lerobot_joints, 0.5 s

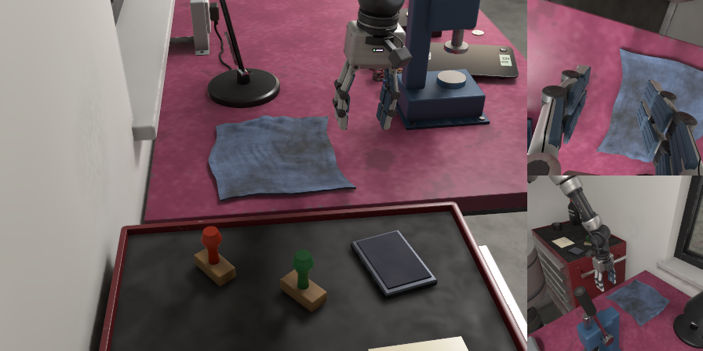R joints 52 49 104 10 24 32, 340 -373 963, 9 0 -100, 99 -6 9, 62. Torso joints 205. Camera 633 531 1519, -10 -80 -59, -99 16 -4
{"j1.pos": 52.4, "j2.pos": 48.8, "j3.pos": 104.5, "j4.pos": 9.8, "j5.pos": 23.9, "j6.pos": 32.1, "grip.pos": 51, "t1.pos": 205.1}

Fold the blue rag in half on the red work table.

{"j1.pos": 52.4, "j2.pos": 49.5, "j3.pos": 104.3, "j4.pos": 9.9, "j5.pos": 23.3, "j6.pos": 31.9, "grip.pos": 51, "t1.pos": 173.2}
